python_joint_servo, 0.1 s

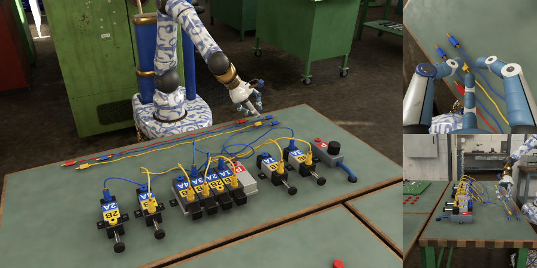R joints -27 3 -9 124 47 43 60, 412 241 89, 14 56 -82, 28 -81 -51, 23, tips 0 -19 147, 17 10 147, -17 10 147. Torso joints 431. Base. Camera 1383 -368 701, -79 31 -53, 39 92 -3
arm.servo_j([-0.464, 0.060, -0.163, 2.173, 0.827, 0.750, 1.053])
arm.gripper.move(0.023)
arm.move_thumb(0.000, -0.019, 0.147)
arm.move_index(0.017, 0.010, 0.147)
arm.move_middle(-0.017, 0.010, 0.147)
torso.move(0.431)
base.move(0.000, 0.000, 0.000)

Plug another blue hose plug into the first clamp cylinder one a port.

arm.servo_j([-0.472, 0.088, -0.145, 2.216, 0.984, 0.729, 1.119])
